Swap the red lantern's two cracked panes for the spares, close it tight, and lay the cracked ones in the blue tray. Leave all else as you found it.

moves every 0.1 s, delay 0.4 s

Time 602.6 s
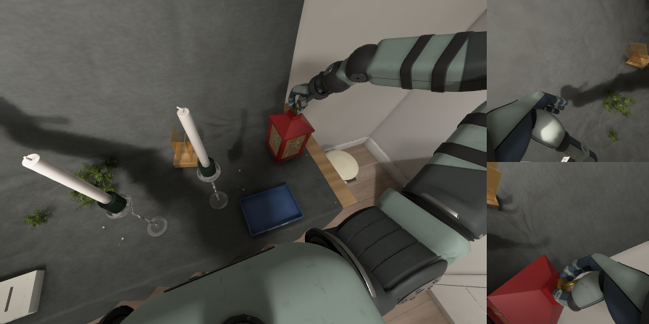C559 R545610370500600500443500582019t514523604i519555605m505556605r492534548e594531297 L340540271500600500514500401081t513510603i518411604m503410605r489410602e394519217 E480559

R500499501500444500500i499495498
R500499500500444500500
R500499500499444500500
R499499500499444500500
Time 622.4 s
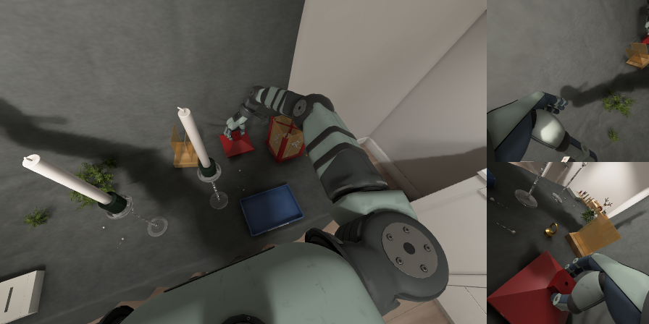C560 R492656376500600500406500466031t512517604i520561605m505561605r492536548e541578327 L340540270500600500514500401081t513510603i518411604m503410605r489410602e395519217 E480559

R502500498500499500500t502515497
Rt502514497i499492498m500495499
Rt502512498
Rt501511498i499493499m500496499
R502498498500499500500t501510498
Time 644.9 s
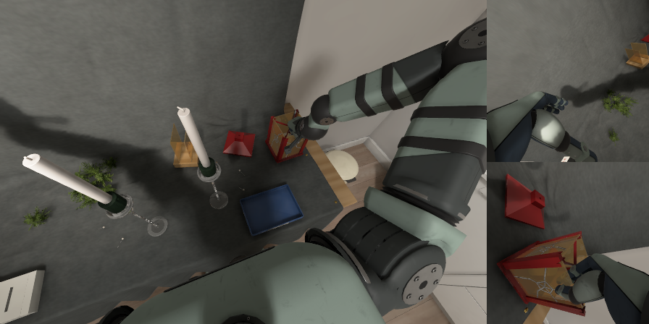C559 R550634358532594512465501594000t513533604i519543605m504543604r492534554e581533309 L340540271500600500514500401081t513510603i518411604m503410605r489410602e395519217 E480559

R500462500r500500498
R500455499r500500498e508478476
R500452499
R501453499r500500498
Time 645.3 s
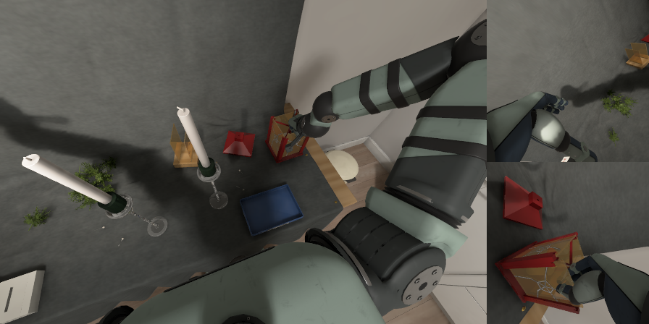C560 R550628358532594512464500593000t513533604i520543605m505543604r492534552e582529305 L340540271500600500514500401081t513510603i518411604m503410605r489410602e394519217 E480559

R501455499
R501460500
R501467500r500501498
R499472498499501500500
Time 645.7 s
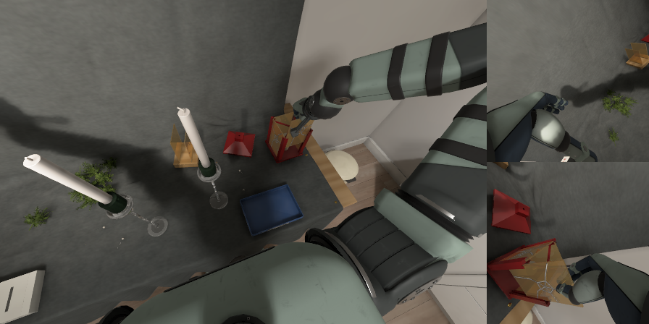C559 R550609358532594512464500593000t513534603i520543605m505543604r492534550e585520294 L340540271500600500514500401081t513510603i518411604m503410605r489410602e395519217 E480559

R498474494499504500500e495492491
R494479486497511499500e485489496
R488487475494520498500r499501500e466482499
R482493466491527498500
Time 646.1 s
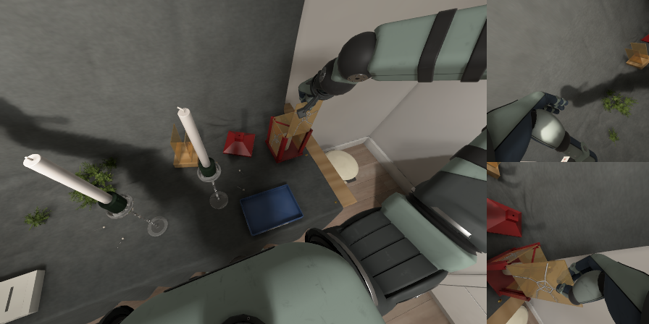C559 R550594358532594511465501594000t513534603i520543605m505543604r492535548e584514286 L340540271500600500514500401081t513510603i518411604m503410605r489410602e395519217 E480559

R479496461490531499500
R478498458489534500500
R480499457489534502500
R482502457489534503500
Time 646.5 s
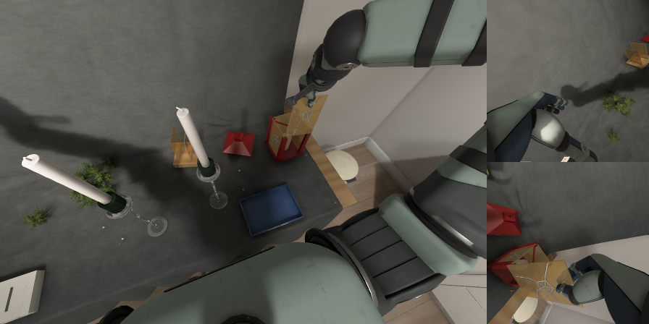C559 R544588348535594495491509599000t513534603i520543605m505543604r491535547e572507285 L340540271500600500514500401081t513510603i518411604m503410605r489410602e394519217 E480559

R482505457490534505500
R482513457490534506500
R482524457491533507500
R484536461492530507500
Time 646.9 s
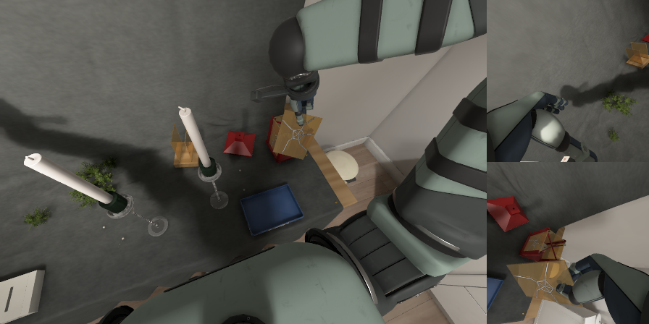C559 R535588329522591465538524589000t513534603i520543605m505543604r491536547e557503284 L340540271500600500514500401081t513510603i518411604m503410605r489410602e395519217 E480559

R488546466494526507500
R490552471495522506500e510530540
R491554475497519506500e503533540
R493550480498515505500e498532535
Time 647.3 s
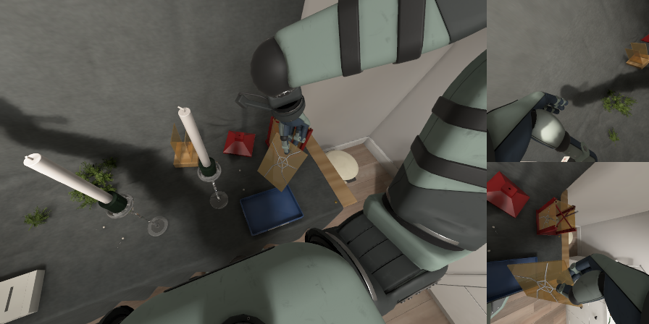C559 R526598311493587450571539558000t513534603i520543605m505543604r491536547e558507292 L340540271500600500514500401081t513510603i518411604m503410605r489410602e395519218 E480559

R495542484499511504500
R497532489499507502500
R500523494500504501500
R501514497
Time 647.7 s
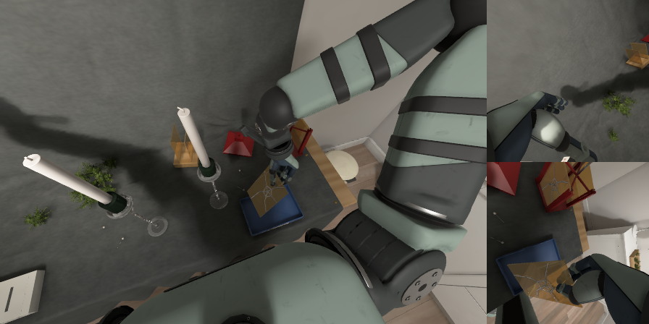C559 R521620300472582451581548534000t513534603i520543605m505543604r491536547e559520307 L340540271500600500514500401081t513510603i518411604m503410605r489410602e395519217 E480559

hold
hold
R501499500500500501500
Rt503530483m499487493
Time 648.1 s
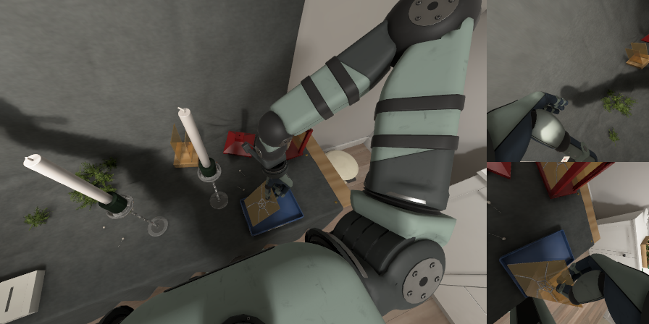C559 R519631297467582452582549528000t513534603i520543605m505543604r491536547e556527314 L340540271500600500514500401081t513510603i518411604m503410605r489410602e395519217 E480559

hold
R502503500
R502509500499499500500
R501513499498498499500
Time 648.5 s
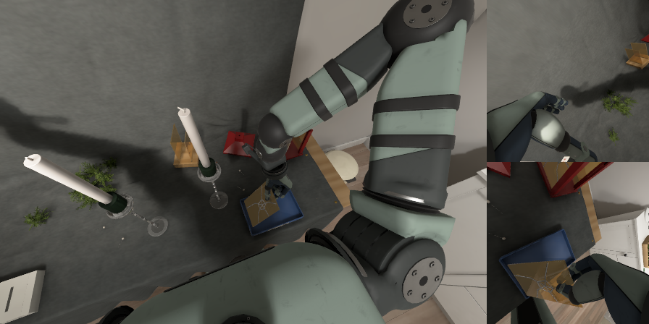C559 R519631297467581452582550528000t513534603i520543605m505543604r491536547e557528314 L340540271500600500514500401081t513510603i518411604m503410605r489410602e395519217 E480559

R501515499
R501514499
R502512499
R502509499
